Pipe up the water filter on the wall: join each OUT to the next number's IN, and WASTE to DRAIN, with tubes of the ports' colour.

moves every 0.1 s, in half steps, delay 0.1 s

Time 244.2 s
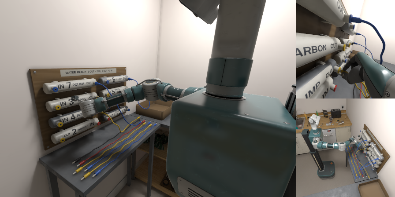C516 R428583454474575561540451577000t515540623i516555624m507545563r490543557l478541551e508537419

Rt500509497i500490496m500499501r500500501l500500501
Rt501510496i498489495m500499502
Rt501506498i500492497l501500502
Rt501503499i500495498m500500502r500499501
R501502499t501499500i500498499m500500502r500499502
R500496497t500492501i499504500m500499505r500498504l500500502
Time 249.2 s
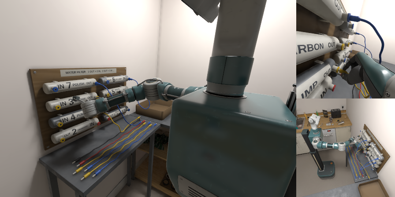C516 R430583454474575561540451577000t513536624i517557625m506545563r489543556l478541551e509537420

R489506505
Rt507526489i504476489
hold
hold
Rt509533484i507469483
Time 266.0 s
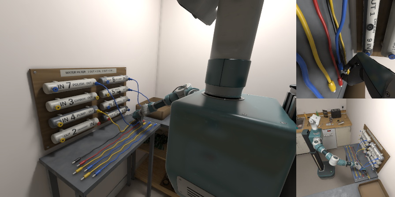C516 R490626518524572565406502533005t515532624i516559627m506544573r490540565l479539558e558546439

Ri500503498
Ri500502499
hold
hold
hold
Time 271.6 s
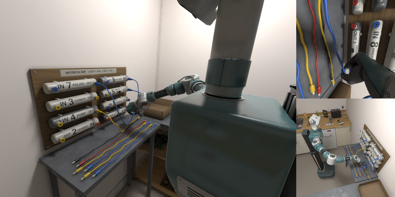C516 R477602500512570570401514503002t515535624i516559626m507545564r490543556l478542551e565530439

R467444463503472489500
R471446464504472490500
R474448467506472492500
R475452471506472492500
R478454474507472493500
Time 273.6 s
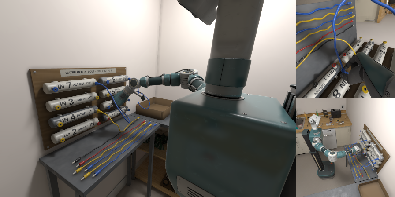C516 R450582471455565562449539423002t517535624i516559626m507545563r490543556l478542551e558525439

R480502502503488497500
R483500505501492499500
R489498503501496499500t500513496
hold
hold
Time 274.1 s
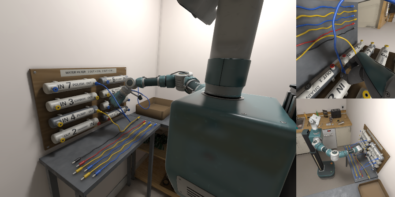C516 R445584473451565558458541419002t516535624i516559626m507545563r490543556l478542551e552528438

hold
R497498500
R494498503500498497500t500510497i501490497
R493500501i501491497
R494498500t500509497
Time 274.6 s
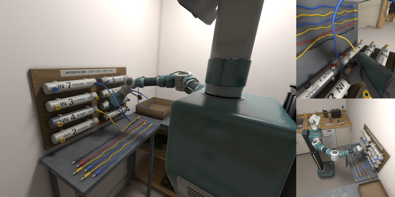C516 R445584473452565558458541419002t516535624i516559626m507545563r490543556l478542551e551528438

R496498499i501492497
R496498501t500508498m500500501
R493498501i501492498
R492498500m500499501r500500501l501499501
R494498500500500500500
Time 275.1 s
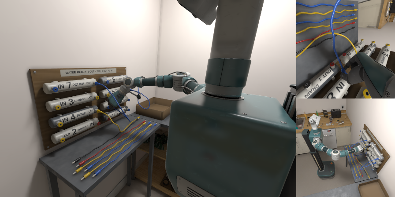C516 R443584474452566558459541419002t516536624i515560626m507545563r490543556l478542551e548529438

R497498500t499509497i502489497
Rt499510497i502487496r500500499l500500499
Rt499511496i502486495m500501499l500501499
Rt499512496i503485495
R497496500t499514495i503484494r500501499
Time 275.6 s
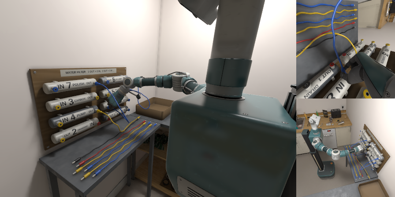C516 R443584474452566558459541419001t517536624i515560626m507545564r490542557l478541551e548529438

R493496501
hold
Rt498514495
hold
hold
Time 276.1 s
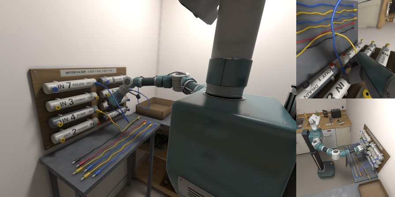C516 R443584474452566557459541419001t518537624i516560626m507545563r490543556l478542551e547529438

hold
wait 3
Rt496513495
R497498500
R499496499
R501496499
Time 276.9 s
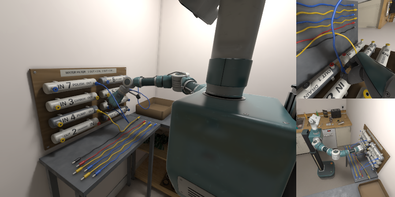C516 R443584474452566558459541419001t517536624i516559626m507545563r490543556l478542551e547529438

R503496497
R504498496
R506498494
R509498492t500512496i502486495
Rt501507498i501491497
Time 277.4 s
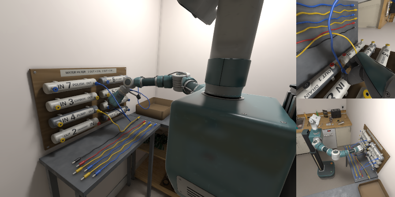C516 R443584474452566558459541419001t513536624i516559626m507545563r490543556l478542551e549529438

Rt502506499i501492498m500500501r500500501
Rm500499501r500499501l500499501
Rt502507498m500499502
Rr500499501
hold
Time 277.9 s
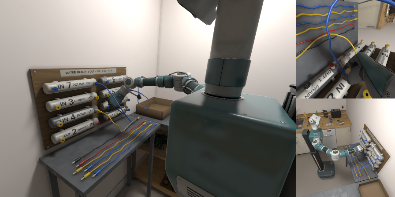C516 R444584473452566558459541419002t514535624i516559626m507544564r490542557l478541552e550528438

R501498496
hold
hold
R500498497497506494500e487490496
R500498497495512489500
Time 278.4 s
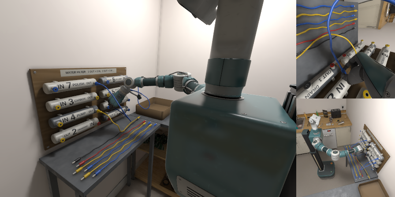C516 R444584473452566558459541419002t514535624i516559626m507544565r490542558l478541552e550528438

R497496494493514487500
R496496496493512487500
R496496499495508491500
R494498500
R494498500t502508498l501500501
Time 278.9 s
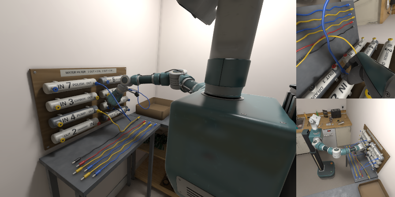C516 R444584474465574558455540421002t514535624i516559626m507544565r490542558l478541552e544525437

R494498500
R496498499
hold
hold
hold
R499498499
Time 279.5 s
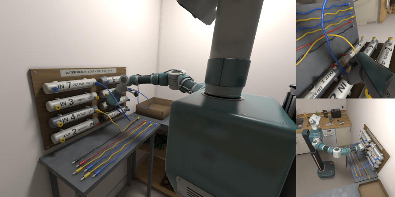C516 R443584474465574558455540421002t515535624i516560626m507544565r490542558l479541553e542526436

R497498500
hold
hold
Rt502509497i501491497
Rt502510497i501490497m500500499r499501499l500500499
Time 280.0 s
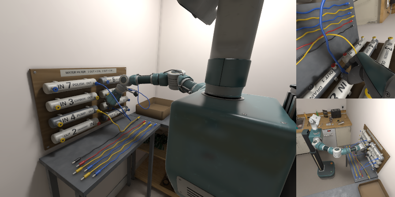C516 R442584475465574558455540421002t515535624i516560626m507544565r490542558l479541553e541526436

Rt503517494i502483494
Rt504525489i504474488
R497500497t505532484i506468483
R496500499t505533484i507466482
R493498498t504530486i505469484m500501499r500500499l500501499
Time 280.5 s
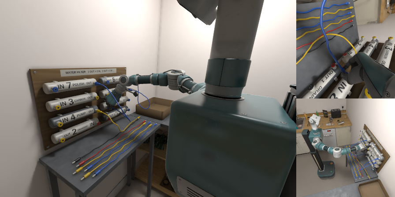C516 R442584475465574558455540421000t516537624i516559626m507544564r490543557l478541552e541526436

R492498500t504533484i506467482
R490498501
R490498501
R490500501
R490500501
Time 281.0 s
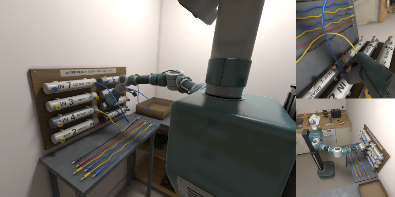C516 R441584475465574558455541421000t517537624i516558626m507545563r490543556l478542551e539527435

R486500503
R484500504
R486500505
R486500505
R486500505
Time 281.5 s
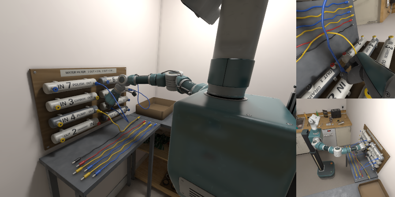C516 R440584475465574557455541420000t519536624i516558625m507545563r490543556l478542551e537527435

hold
hold
Rt501537480i507464479
R486500505i507463478
hold
Rt500537479
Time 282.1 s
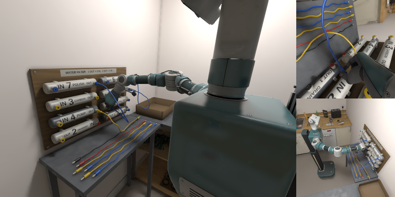C516 R440584475465574557455541420000t521537624i517558625m507545563r490543556l478542551e536527435

R483500505
R481500507
R481502507
R479502507
hold
hold
